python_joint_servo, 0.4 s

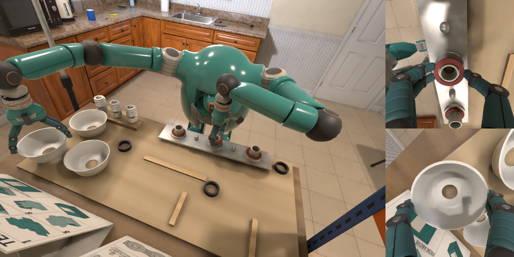R joints 104 81 -75 58 99 -94 -142, 573 -503 975, 1 1 -100, -81 59 0, 126, tips 0 -77 144, 12 75 146, -12 76 146. L joints 108 49 -63 131 -79 97 96, 322 57 955, 0 2 -100, 98 -19 0, 51, tips 0 34 145, 12 -34 146, -12 -35 146. Torso joints 417. Base. Camera 878 64 1462, -74 -14 -65, -26 96 9
right.servo_j([1.814, 1.408, -1.313, 1.015, 1.734, -1.647, -2.477])
right.gripper.move(0.126)
right.move_thumb(0.000, -0.077, 0.144)
right.move_index(0.012, 0.075, 0.146)
right.move_middle(-0.012, 0.076, 0.146)
left.servo_j([1.893, 0.853, -1.093, 2.282, -1.377, 1.688, 1.672])
left.gripper.move(0.051)
left.move_thumb(0.000, 0.034, 0.145)
left.move_index(0.012, -0.034, 0.146)
left.move_middle(-0.012, -0.035, 0.146)
torso.move(0.417)
base.move(0.000, 0.000, 0.000)

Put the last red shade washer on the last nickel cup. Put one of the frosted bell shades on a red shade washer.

right.servo_j([1.815, 1.409, -1.312, 1.016, 1.734, -1.649, -2.476])
right.gripper.move(0.121)
right.move_thumb(0.000, -0.053, 0.151)
right.move_index(0.012, 0.055, 0.152)
right.move_middle(-0.012, 0.059, 0.151)
left.servo_j([1.865, 0.848, -1.117, 2.294, -1.420, 1.673, 1.674])
left.gripper.move(0.055)
left.move_thumb(0.000, 0.036, 0.145)
left.move_index(0.012, -0.036, 0.146)
left.move_middle(-0.012, -0.037, 0.146)
